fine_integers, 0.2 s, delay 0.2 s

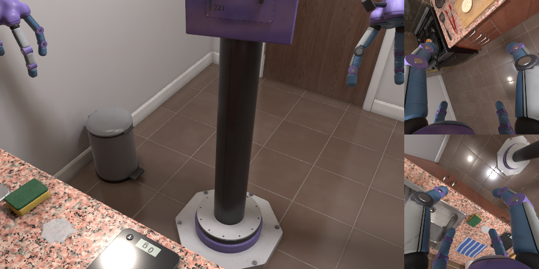R 474 -540 302, 0 0 -100, 47 88 0, 145, tips 0 -84 185, 77 0 186, 0 81 185, -77 0 186. L 475 416 388, 55 20 -81, 1 -97 -24, 195, tips 0 110 179, 110 0 179, 0 -110 179, -110 0 179. Camera 1308 165 842, -75 -17 -63, -23 97 0
47379,-53957,30199,-7655,-30468,0,14480,0,-8365,18467,7730,-1,18558,-2,8075,18468,-7730,-1,18558,47508,41628,38792,-27825,855,-8424,19540,0,10979,17881,10987,0,17877,1,-10987,17877,-10987,1,17877

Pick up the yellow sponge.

47374,-53953,30201,-7654,-30465,-3,12240,0,-6939,18226,5778,-1,18451,-2,7045,18315,-5009,-1,18402,47503,41624,38787,-27828,858,-8420,19540,0,10979,17881,10987,0,17877,1,-10987,17877,-10987,1,17877
